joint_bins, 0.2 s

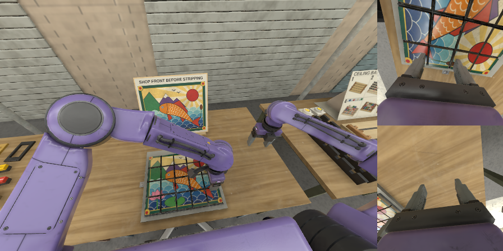R joints 133 86 43 116 -57 -103 -106, 420 -401 83, 0 0 -100, -23 -97 0, 70. L joints 119 -13 65 100 -45 -67 26, 300 -134 50, 0 0 -100, 100 -1 0, 70. Torso joints 743. Base. Camera 128 -12 606, 66 -10 -75, -15 -99 0

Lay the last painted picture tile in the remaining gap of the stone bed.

128 127 128 128 129 127 129 190 134 152 127 150 124 128 126 190 127 128 128 128
